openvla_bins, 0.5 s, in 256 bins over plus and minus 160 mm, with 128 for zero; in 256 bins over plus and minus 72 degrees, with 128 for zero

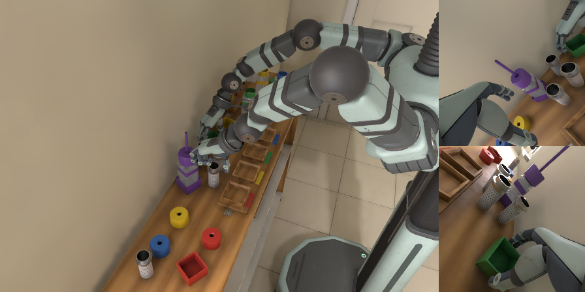R -26 -32 1265, -3 74 68, -73 45 -52, 66, tips 13 0 105, 20 79 106, 5 79 105, -8 33 55. L -21 52 980, -3 73 68, 93 27 -26, 74, tips 13 4 104, 20 -83 106, 5 -82 105, -8 -34 56. Base. Camera 875, 2 -73 -68

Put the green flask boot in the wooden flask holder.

128 132 131 128 128 128 218 128 128 128 128 129 128 128 129 128 128 128 127 128 128 128 128 128 128 235 128 128 128 128 128 128 128 128 128 128 128 128 128 128 128
